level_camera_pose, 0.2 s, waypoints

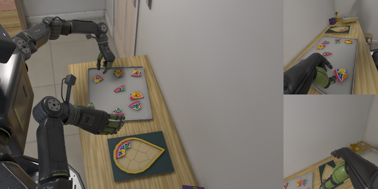R -55 815 597, 27 68 68, 91 6 -42, 96, tips 15 -12 123, 21 106 124, 4 106 125, -13 107 122, -28 104 102. L -128 1206 1173, -28 90 -34, -77 0 64, 14, tips 15 -26 124, 15 -67 126, 6 -43 74, -10 -41 66, -22 -39 59. Base. Camera 1264, 6 77 64, 100 -8 0
R486704399527568568591506458096t500500500i500500500m500500500r500500500l500500500 L468801543472590466423500564014t500500500i500500500m500500500r500500500l500500500 B500500500

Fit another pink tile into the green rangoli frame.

L466804541472590466423500564008t500494499i500507498m500500499
